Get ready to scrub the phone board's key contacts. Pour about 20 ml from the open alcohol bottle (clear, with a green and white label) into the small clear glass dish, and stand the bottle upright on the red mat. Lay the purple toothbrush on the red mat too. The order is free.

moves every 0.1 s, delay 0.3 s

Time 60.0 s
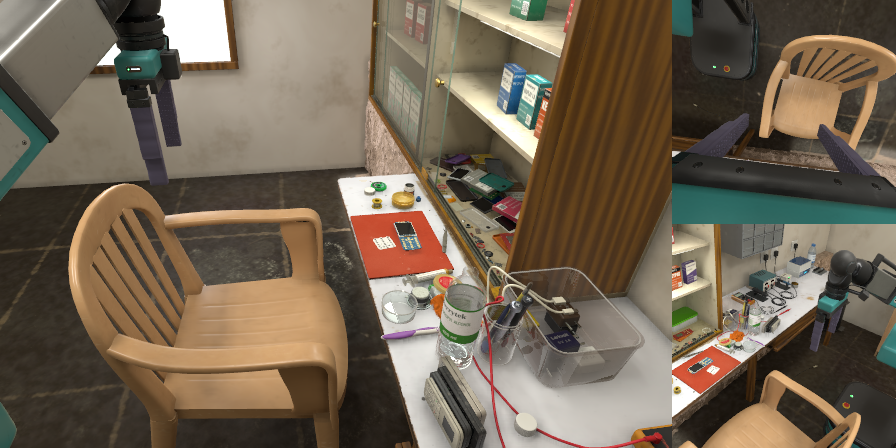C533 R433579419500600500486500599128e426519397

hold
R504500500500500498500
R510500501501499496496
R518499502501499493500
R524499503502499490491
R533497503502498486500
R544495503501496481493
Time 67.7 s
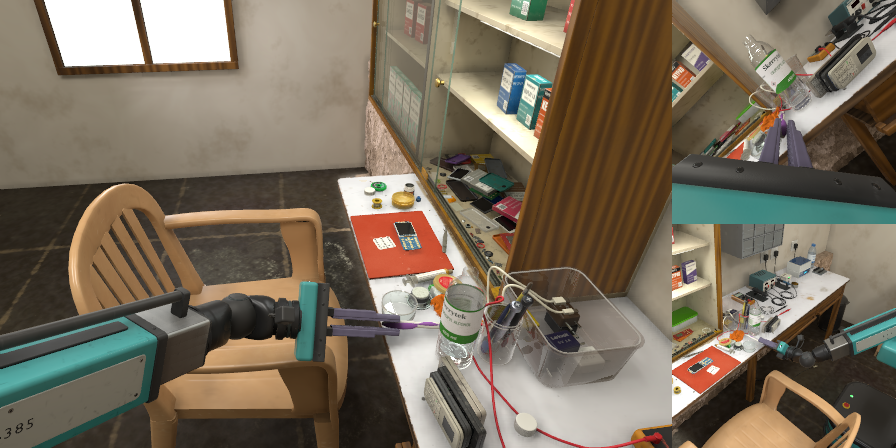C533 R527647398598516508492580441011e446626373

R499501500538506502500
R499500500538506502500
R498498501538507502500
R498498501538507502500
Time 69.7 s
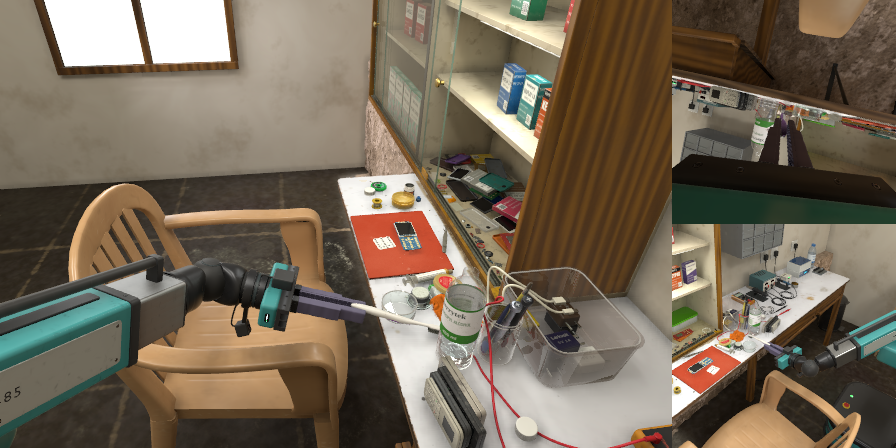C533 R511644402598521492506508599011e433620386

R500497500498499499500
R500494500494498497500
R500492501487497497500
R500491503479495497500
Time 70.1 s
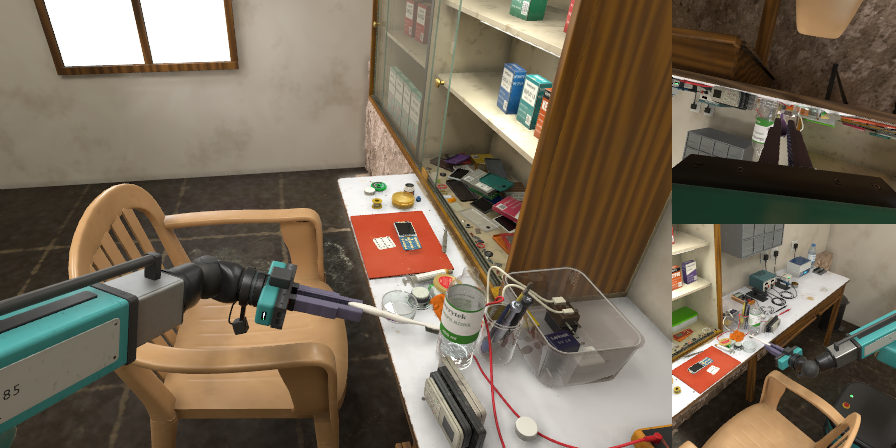C533 R511644402597521491507508599011e433620387

R501491506472494498500
R503492509466493499500
R504493513463493499500
R505494516462493500500
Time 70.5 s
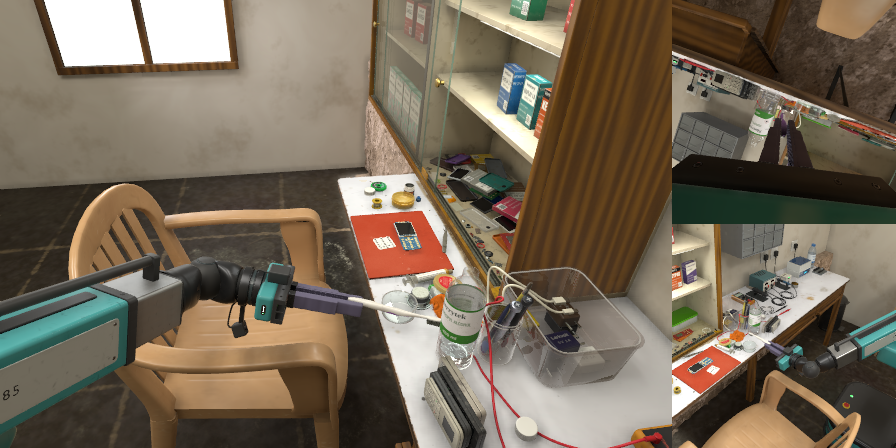C533 R511640403598516493503527596011e433621386

R506496520462493501500
R506497522462494502500
R506498523461494502500
R506499523461494502500
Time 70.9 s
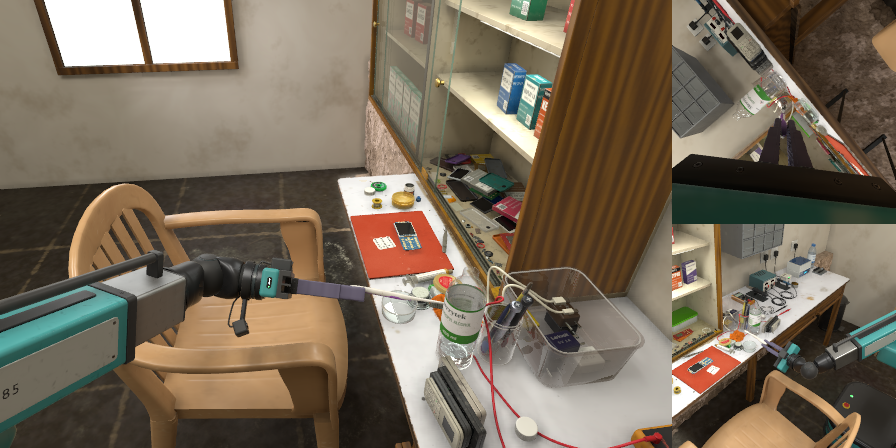C533 R513637409599512496493576564011e434620391

R507499524462494502500
R507498525462495502500
R507498525461495502500
R506498526461495502500
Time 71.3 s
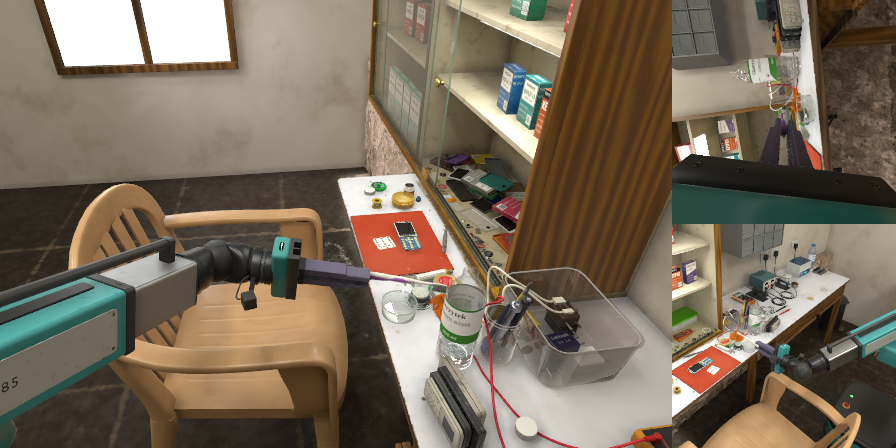C533 R515637417599513497488597519011e437619398

R506499526461495502500
R506500527461495502500
R507503527462496501500
R507506528462496501500
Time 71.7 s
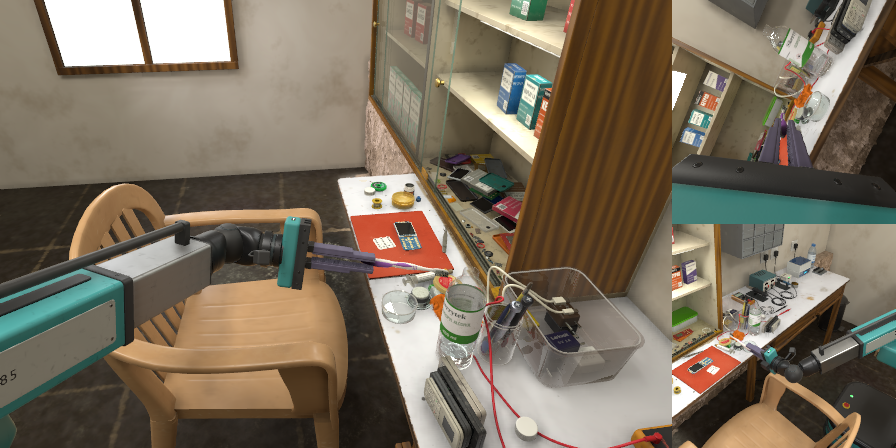C533 R519636430599515496485588456011e441618412

R507509528461497500500
R506512528462497500500
R506515526467498500500
R505516523472498499500
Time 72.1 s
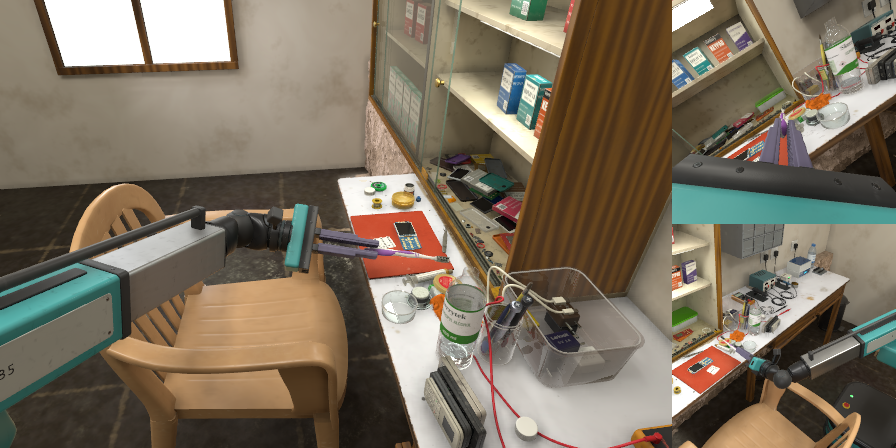C533 R521637441599514493487550414011e444622426

R503517517481499498500
R502517510489500498500
R501516505
R500512501499500500516
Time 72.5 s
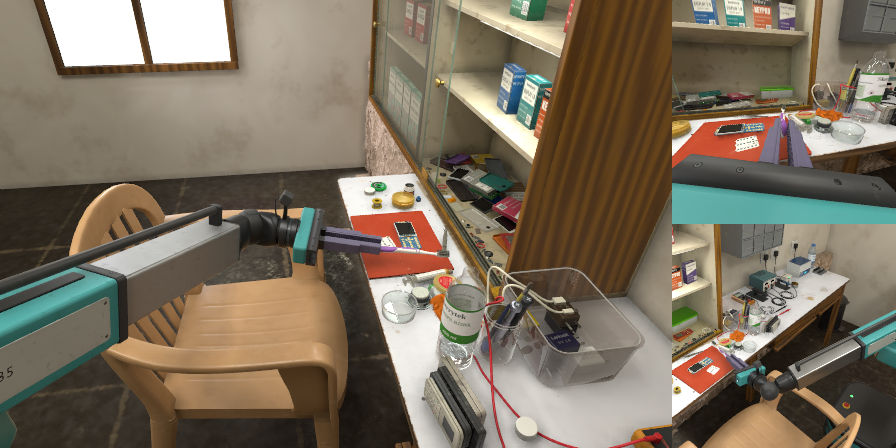C533 R524644452599509490490506401011e446631437

R500506500
R500502500500500500500
hold
hold
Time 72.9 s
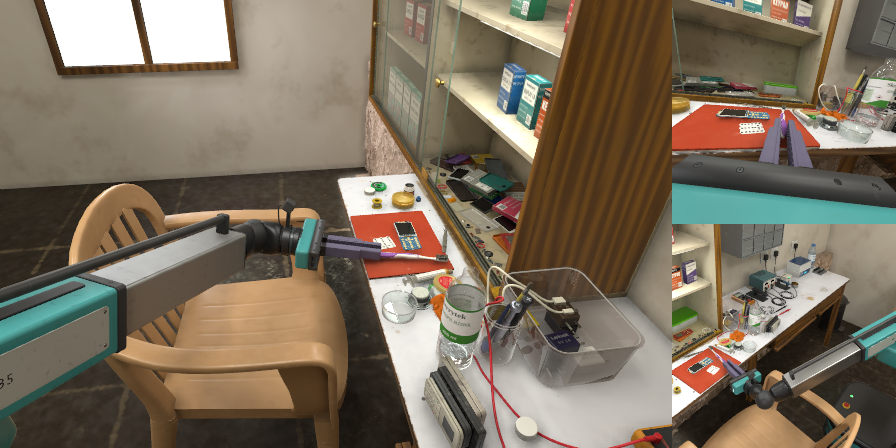C533 R524650454599507489489500401011e446637439

hold
hold
hold
R498495500
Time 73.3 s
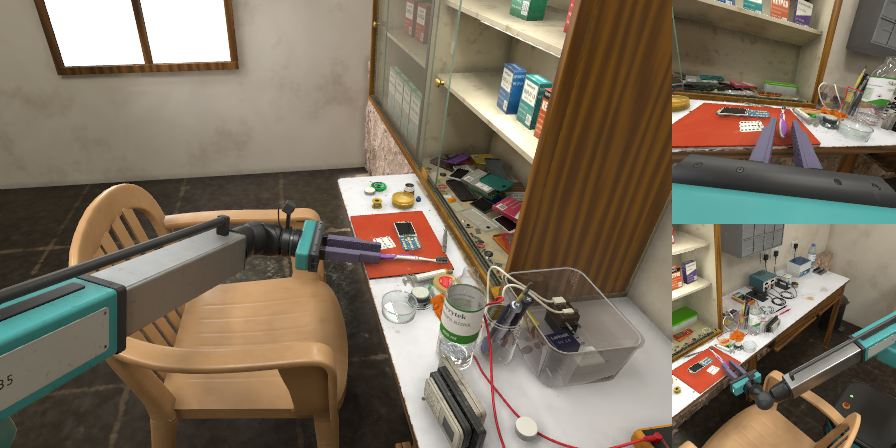C533 R524650454599507489489500401027e446637439

R496490499500500500503
R494483496
R494477490500501501513
R499477479500504502500
R505481467501506503512
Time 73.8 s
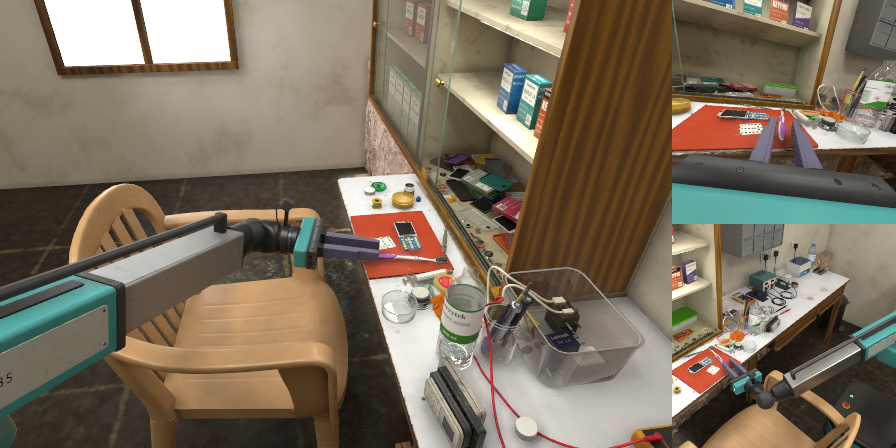C533 R523646453599507490489500401027e445633438

R511483457501506504500
R513482452501507505512
R513482449501508505500
R513482450501508505513
